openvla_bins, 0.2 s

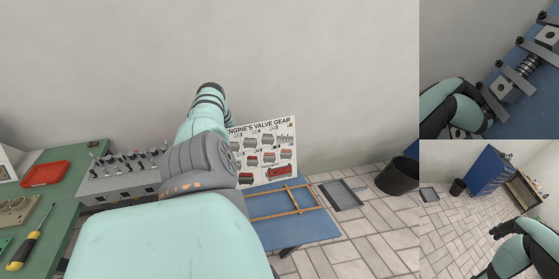R 495 399 -63, 9 71 69, 91 -34 22, 81, tips 13 -10 103, 18 89 104, 3 90 105. L 108 33 939, 13 88 45, 11 44 -89, 0, tips 12 -38 102, 18 -44 104, 3 -40 102. Base. Head 79 43. Camera 1404, -9 -71 -70

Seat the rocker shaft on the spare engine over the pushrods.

128 128 128 128 128 128 255 128 128 128 128 128 128 128 128 128 127 122 122 128 128 128 0 128 126 126 128 131 126 128 128 128 128 128 128 128 128
